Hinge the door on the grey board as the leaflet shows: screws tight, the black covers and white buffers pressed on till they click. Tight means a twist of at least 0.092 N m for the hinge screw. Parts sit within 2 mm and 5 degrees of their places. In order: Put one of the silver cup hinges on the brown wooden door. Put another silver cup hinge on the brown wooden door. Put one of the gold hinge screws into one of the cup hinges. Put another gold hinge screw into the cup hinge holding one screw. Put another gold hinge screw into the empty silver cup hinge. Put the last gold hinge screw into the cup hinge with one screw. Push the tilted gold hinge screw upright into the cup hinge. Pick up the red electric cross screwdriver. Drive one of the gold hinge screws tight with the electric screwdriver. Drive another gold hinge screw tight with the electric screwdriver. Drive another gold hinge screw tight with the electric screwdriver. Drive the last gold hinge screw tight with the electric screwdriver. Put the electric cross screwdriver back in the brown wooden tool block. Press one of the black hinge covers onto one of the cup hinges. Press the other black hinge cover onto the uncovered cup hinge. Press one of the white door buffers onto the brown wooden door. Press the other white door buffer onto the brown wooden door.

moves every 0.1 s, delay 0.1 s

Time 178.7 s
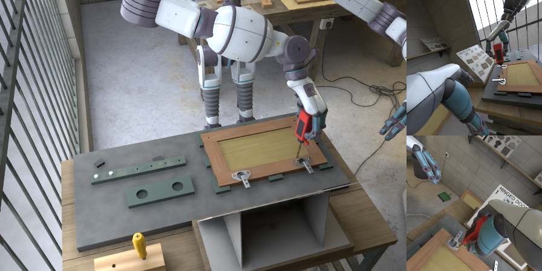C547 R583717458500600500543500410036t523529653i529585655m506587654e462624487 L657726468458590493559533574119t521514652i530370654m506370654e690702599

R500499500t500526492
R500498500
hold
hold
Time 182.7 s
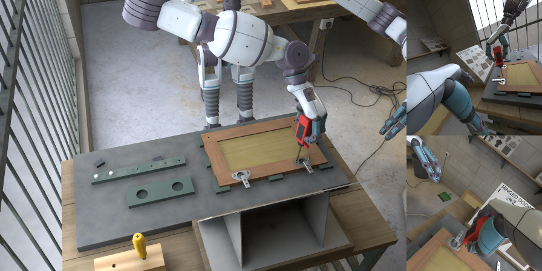C547 R584721458500600500543500410036t521529653i529585654m506587654e463627486 L657726469458590493559533574119t521514652i530370654m506370654e690702599

R499507500
hold
R499507500
hold
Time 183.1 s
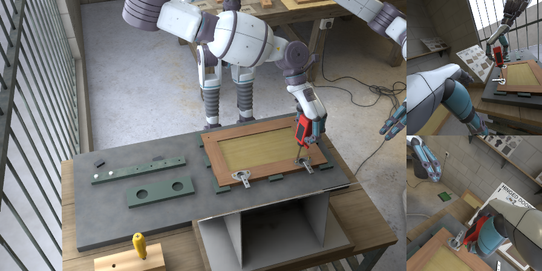C547 R584722458500600500543500410036t521529653i529585654m506587654e463627486 L657726469458590493559533573119t521514652i530370654m506370654e690702599

R500507500
R500507500
hold
hold
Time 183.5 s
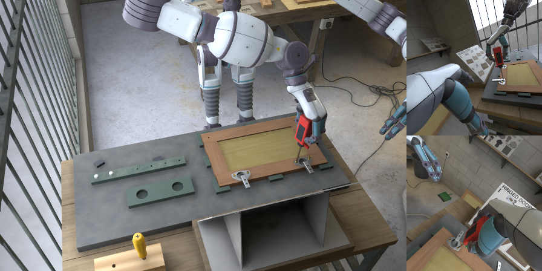C547 R584722458500600500543500410036t520529653i530585654m506588654e463627486 L657726469458590493559533573119t521514652i530370654m506370654e690702599

hold
Rt507527493
hold
Rt513527494i499486496m499487497
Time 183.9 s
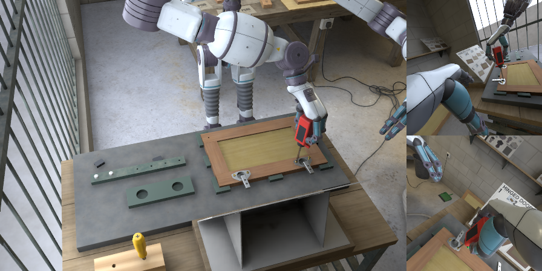C547 R584722458500600500544500410036t512529652i530582654m507590654e463627486 L657726469458590493559533574119t521514652i530370654m506370654e690702599

Rt517528494
hold
Rt519528493
R498506499500502500500
R498505500500496500500t520529493
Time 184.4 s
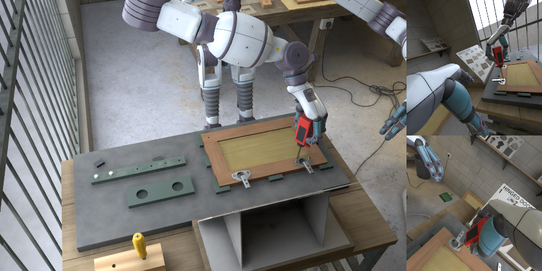C547 R584722458500600500545499411037t513529652i530582654m507589654e462627486 L657726469458590493559533573119t521514652i530370654m506370654e690702599

R498503500501488501500
R498501500501485500500e489498502
R499500500500485500500
R499499501500487500500
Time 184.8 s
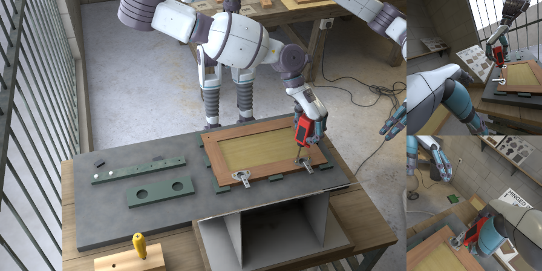C547 R583722458500600500565500424036t522528653i530584654m506587654e458626487 L657726468458590493559533574119t521514652i530370654m506370654e690703599

R500499501500490500500i499484495m500491497
R500499501500492500500
R500498501500493499500t506528492i500483495e498496502
R500497500501494499500
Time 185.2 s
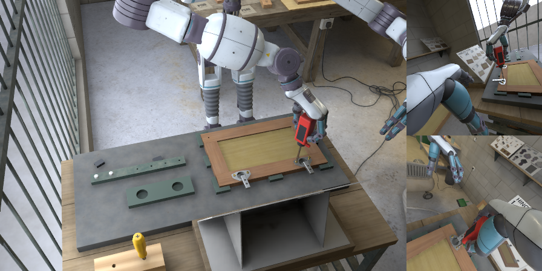C547 R583722458499600499574500433036t527529653i529586654m505585654e456626488 L657726468458590493559533574119t521514652i530370654m506370654e690702599

R501497500500495499500t502527493i500482495m500493498
R501497500500497500500
hold
Rt499527493
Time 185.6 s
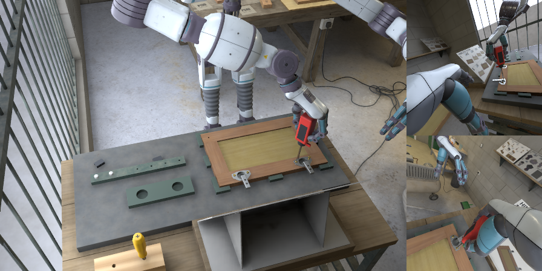C547 R583720458500600499579500438035t528529653i528586654m505585654e455624488 L657726468458590493559533573119t521514652i530370654m506370654e690702599

hold
hold
Rt499526493
R499500501
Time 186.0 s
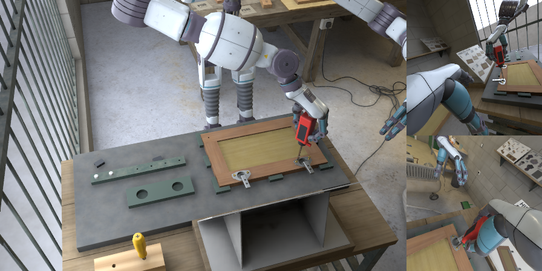C547 R583721458500600500579500438035t527529654i528586654m505585654e455625488 L657726468458590493559533574119t521514652i530370654m506370654e690702599

R499501501t498526492
R499501501500499500500
hold
R500501500
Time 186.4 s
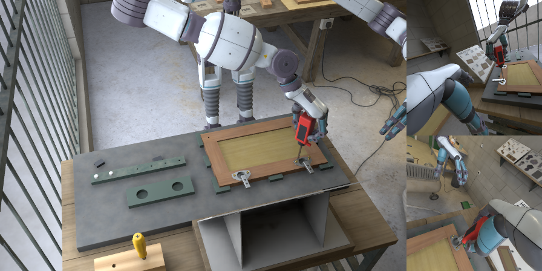C547 R583721458500600499579500439036t525529653i528586654m505585654e455625488 L657726469458590493559533574119t521514652i530370654m506370654e690702599

hold
R501498500501501500500t498526493i501482495
R501492501500502500500
R504488501500505500500
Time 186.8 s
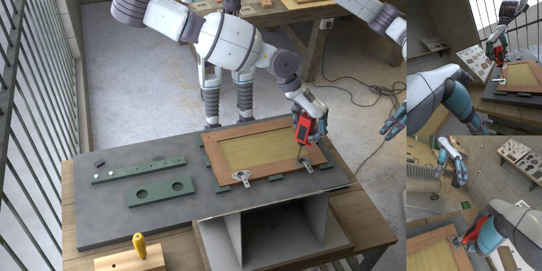C547 R583721458500600500578500438036t524529653i529586654m505586654e455625488 L657726468458590493559533574119t521514652i530370654m506370654e690703599

R507488502500509500500
R511493503500512500500
R514497503500514500500e520497497
R514499503500515500500e524496497
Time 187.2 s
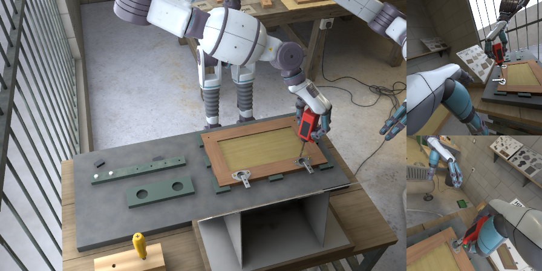C547 R587717459501600500569500427036t523529653i529585654m505587654e461623488 L657726469458590493559533574119t521514652i530370654m506370654e690702599

R514500504499516501500
R512501504499515501500
R511500503500512500500
R508499502500509500500
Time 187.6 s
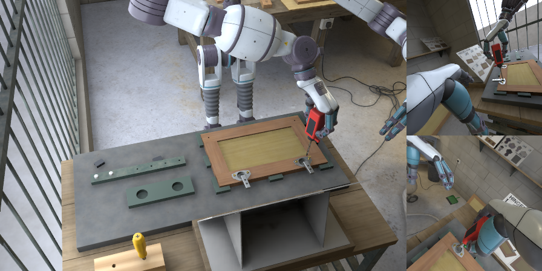C547 R593717461500600500550500414036t523529653i529585654m505587654e470623486 L657726468458590493559533574119t521514652i530370654m506370654e690702599

R505500502500507500500t499526493m501491497
R503499502499504500500
hold
hold
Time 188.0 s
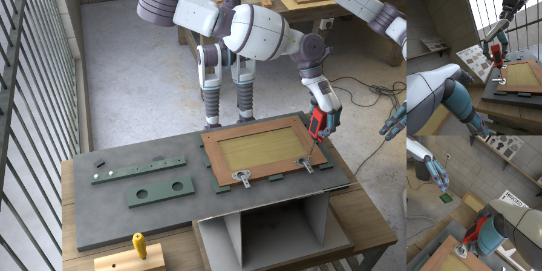C547 R595717461500600500542500409036t522529653i529585654m506587655e473623486 L657726468458590493559533574119t521514652i530370654m506370654e690702599

hold
hold
hold
R501499500
hold
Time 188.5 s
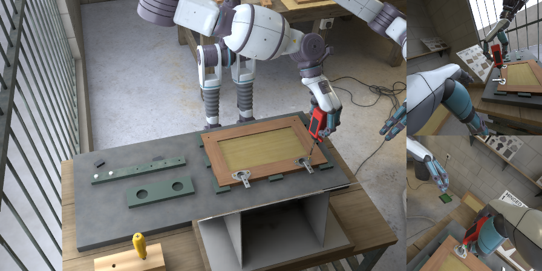C547 R595717461500600500543500410036t521529653i530585654m506587655e474623486 L657726468458590493559533574119t521514652i530370654m506370654e690702599

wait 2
R499500499
R498501499
R499502499
R500502500
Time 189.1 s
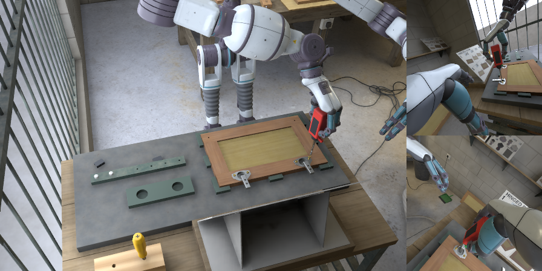C547 R595718461500600500543500410036t521529653i530585654m506587655e473624486 L657726468458590493559533574119t521514652i530370654m506370654e690702599

R500502500
R500502500
R500503500
R500504501t502526493e502499500
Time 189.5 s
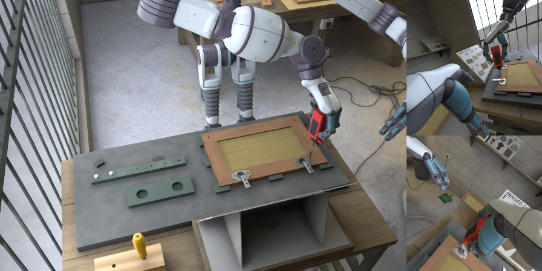C547 R595719461500600500543500410036t521529653i530585654m506587655e474625485 L657726468458590493559533574119t521514652i530370654m506370654e690702599

R499505501
R500507500
hold
R499507499
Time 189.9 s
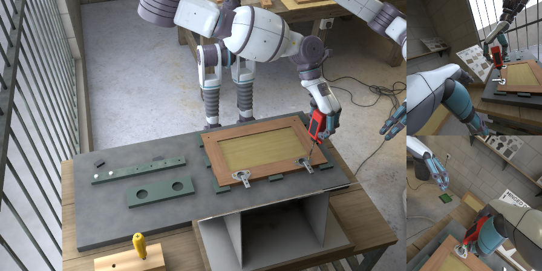C547 R595719461500600499543499410036t521529653i530585654m506587654e474624486 L657726469458590493559533574119t521514652i530370654m506370654e690702599

R499507499
R499508500
hold
hold
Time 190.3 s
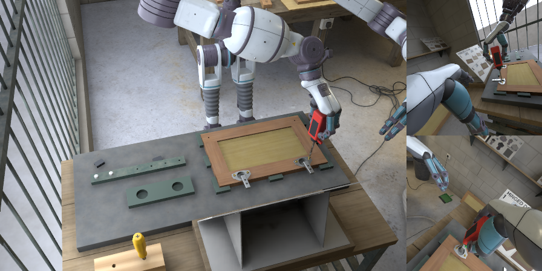C547 R595720461500600499543499410036t521529653i530585654m506587654e474624485 L657726469458590493559533574119t521514652i530370654m506370654e690702599

hold
R500508500
hold
hold
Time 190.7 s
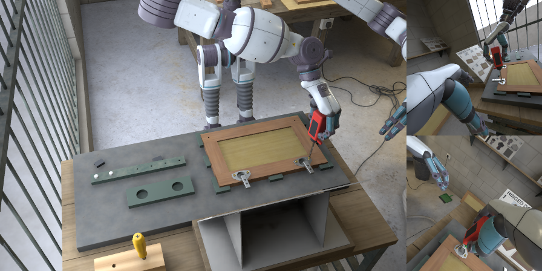C547 R595720461501600499543499410036t521529653i530585654m506587654e474625485 L657726469458590493559533574119t521514652i530370654m506370654e690702599

R499507499
hold
R499508500
hold
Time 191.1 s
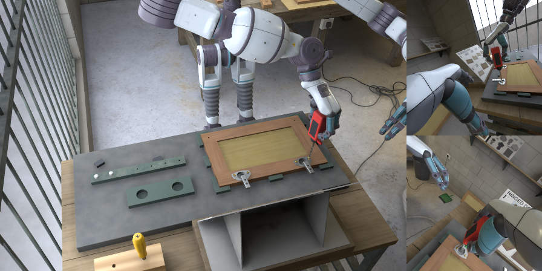C547 R595720461500600499543499410036t521529653i530585654m506587654e474625485 L657726469458590493559533574119t521514652i530370654m506370654e690702599

hold
hold
R500507499
R500507499
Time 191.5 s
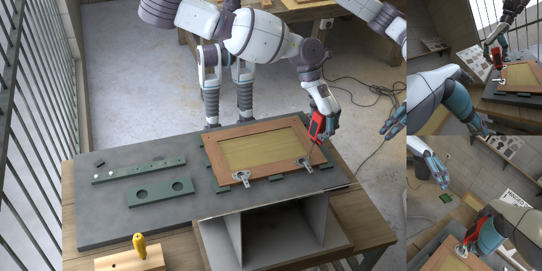C547 R595721461500600499543499410036t521529653i530585654m506587654e474625485 L657726469458590493559533574119t521514652i530370654m506370654e690702599

R499507500
R499507500
R499507500
hold
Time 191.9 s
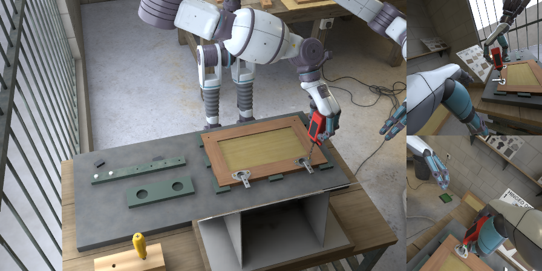C547 R595721461500600499543499410036t521529653i530585654m506587654e474625485 L657726469458590493559533574119t521514652i530370654m506370654e690702599

R500507500t503526493m500490497
R500507500
hold
R499507499
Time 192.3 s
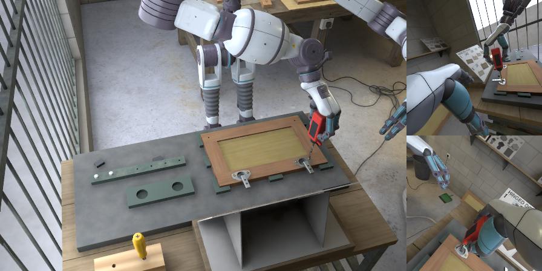C547 R595721461500600500543499410036t522529653i530585654m506587654e474626485 L657726469458590493559533573119t521514652i530370654m506370654e690702599

R499507499
R499507500
hold
R500507500
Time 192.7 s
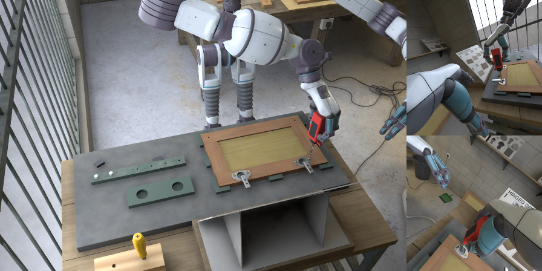C547 R595722461500600500543499410036t522529653i530585654m506587654e474626485 L657726469458590493559533573119t521514652i530370654m506370654e690702599

hold
hold
R499506499
Rt512528493i499487497m500487496
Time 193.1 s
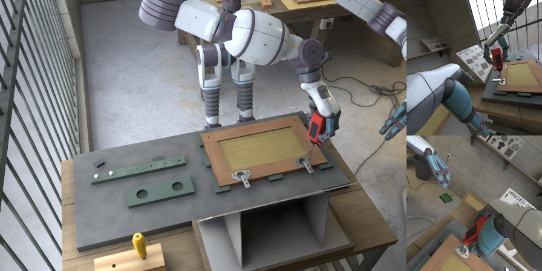C547 R595722461500600499544499410037t513528652i530582653m507589654e474626485 L657726469458590493559533574119t521514652i530370654m506370654e690702599

Rt515528493i499488497
hold
Rt516528493
hold
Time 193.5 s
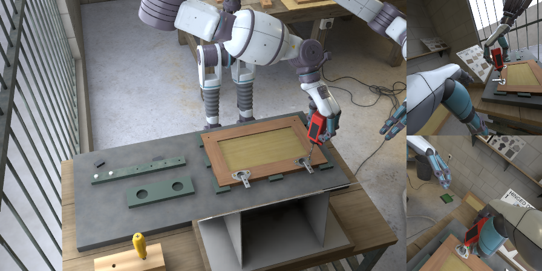C547 R595722461501600499545499411037t514528652i530582654m507589654e474626485 L657726469458590493559533573119t521514652i530370654m506370654e690702599

hold
R498504499501495501500t517529493m499487496
R499502499501487501500e491499501
R499501499500484500500
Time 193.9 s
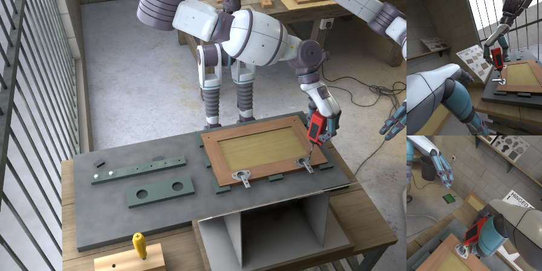C547 R595722461500600500554500416037t519528653i530583654m506587654e472626485 L657726469458590493559533573119t521514652i530370654m506370654e690702599

R499499499500484500500
R500498500500487500500i499486496m499491497e492497502
R501498500500491499500
R501498500500493499500t505528492i500483495m500492497
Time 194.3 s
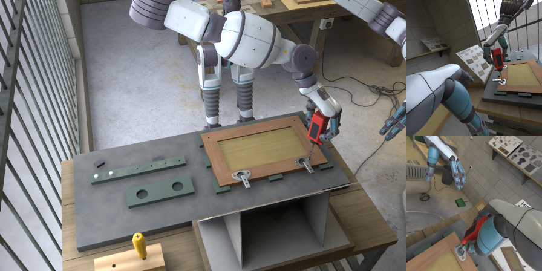C547 R595722461500600500571500429036t526529653i529585654m505585654e468625486 L657726468458590493559533573119t521514652i530370654m506370654e690702599

R500498500500492500500
R500497500500492500500t502527492
R500496500500494500500t500527493
hold
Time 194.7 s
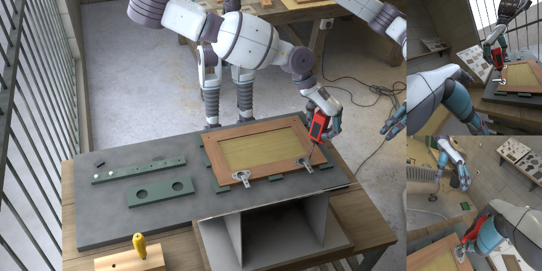C547 R595721461500600499578500438035t528529653i529586654m505585654e466625486 L657726468458590493559533573119t521514652i530370654m506370654e690702599

R500500500501499500500
Rt499527493
hold
R500499500
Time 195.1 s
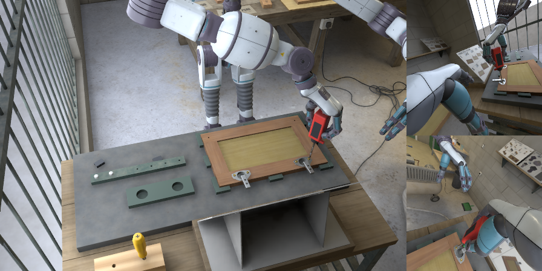C547 R595721460500600500579500438036t527529653i529586654m505585654e466625486 L657726468458590493559533574119t521514652i530370654m506370654e690702599

R500492501e500493501
R498484501t499527492e497488503
R490476498e488485506
R480474495e478485509
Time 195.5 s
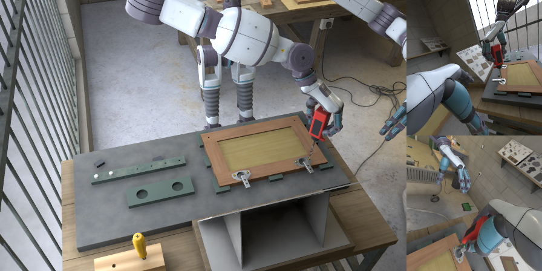C547 R593715460500600500579500438036t525529653i530585654m505586654e464620488 L658726468458590493559533573119t521514652i530370654m506370654e690702599

R464482491t499527492e466491510
R452494488e456498511
R447500486e453503513
R447498485e453503516
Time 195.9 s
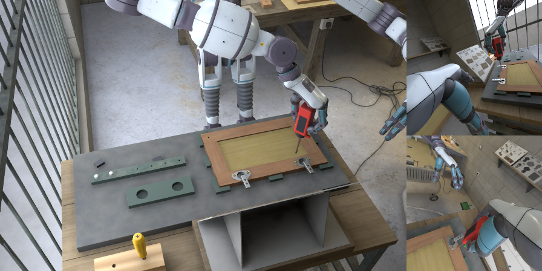C547 R574710455500600500579500438036t524529653i530585654m505586654e446619493 L657727469458590493559533574119t521514652i530370654m506370654e690703599

R448497486t499526493m501491497e455503518
R448501488e457506518
R448499487e457506520
R448498486e459506521
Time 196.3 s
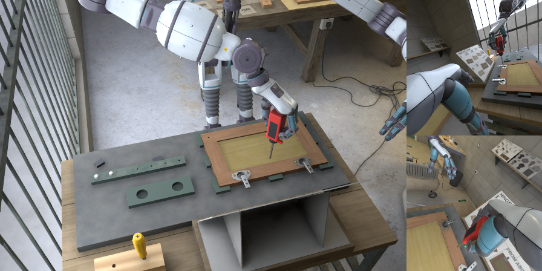C547 R552710449500600500579499438036t523529653i530585654m506587654e426621501 L657726469458590493559533574119t521514652i530370654m506370654e690702599

R448499486e461508522
R448498486e463509523
R448497486e465509524
R448500487e468512523
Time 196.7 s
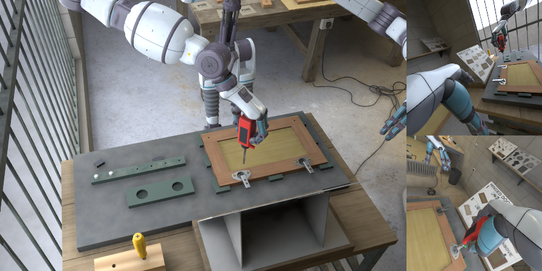C547 R528709443500600500579500438036t523529653i530585654m506587654e410625511 L657726468458590493559533573119t521514652i530370654m506370654e690702599

R448499487e469513524
R448497486e472512524
R448499486e475512523
R449499486e477512522
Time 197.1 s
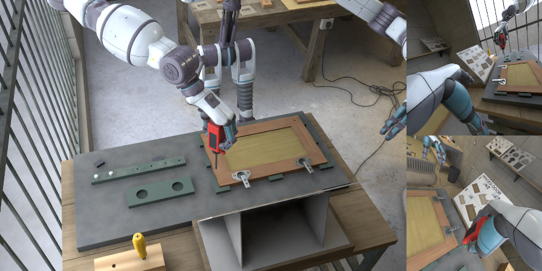C547 R505709437500600500579500438036t523529653i530585654m506587654e397631522 L657726468458590493559533574119t521514652i530370654m506370654e690702599

R449499486e480512520
R449499484e483511518
R451498479e488509513
R453498474e494506507
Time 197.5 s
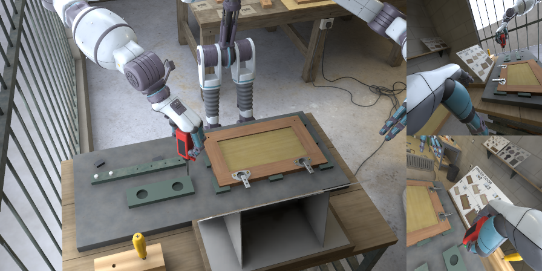C547 R483709430501600500579500438036t523529653i530585654m506587654e389636530 L657726468458590493559533573119t521514652i530370654m506370654e690702599

R457500469e500505499
R460499465t499526493e504503494
R461501463e508502489
R462499462e511502486
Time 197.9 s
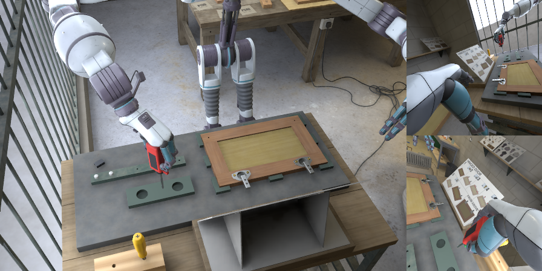C547 R464710416500600501579500438036t522529653i530585654m506587654e390638528 L657727469458590493559533574119t521514652i530370654m506370654e690703599

R463497461e514502483
R463500462e517502480
R464502461500501501500e520502478
R467499459499504501500
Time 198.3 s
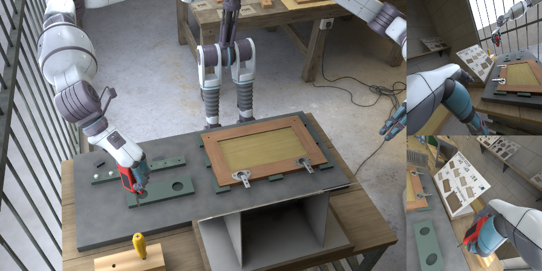C547 R448709399501600501579500438036t521529653i530585654m506587654e398639520 L657726468458590493559533574119t521514652i530370654m506370654e690702599

R473501458499510501500
R480501458499515501500
R488500463499517501500
R494501468500518501500e522496484
